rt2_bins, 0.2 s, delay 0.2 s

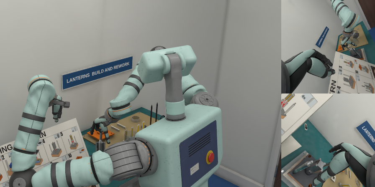R 444 -37 142, 2 0 -100, 100 -4 2, 61, tips 13 -10 103, 13 89 104, 5 37 62. L 426 200 324, 10 -14 -99, -58 80 -17, 9, tips 13 -29 105, 18 -50 105, 4 -50 106. Base. Camera -573 1013 957, 57 -73 -39, -78 -63 5

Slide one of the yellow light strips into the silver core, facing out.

0 137 121 143 128 128 85 127 128 134 128 128 122 128 128 128 128 128 128 128 128 128 128 229 128 128 128 128 128 128 128 128 128 128 128 128
